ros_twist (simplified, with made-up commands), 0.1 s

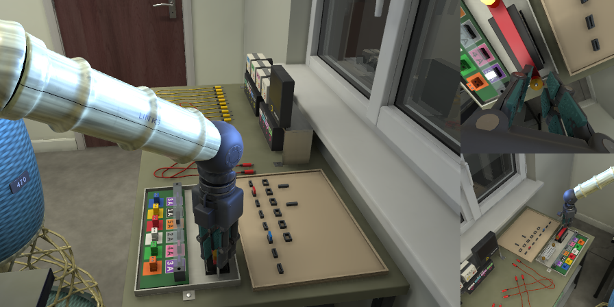R 688 -91 86, 0 0 -100, 91 -41 0, 26. Base. Camera 804 -604 620, -15 84 -51, 98 18 0

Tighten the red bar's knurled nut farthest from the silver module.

twist: {linear: {x: -0.005, y: -0.005, z: 0.005}, angular: {x: 0.02, y: -0.01, z: 0.03}}
gripper: {position: 0.026}
cmd_vel: {linear: {x: 0.000, y: 0.000}, angular: {z: 0.00}}
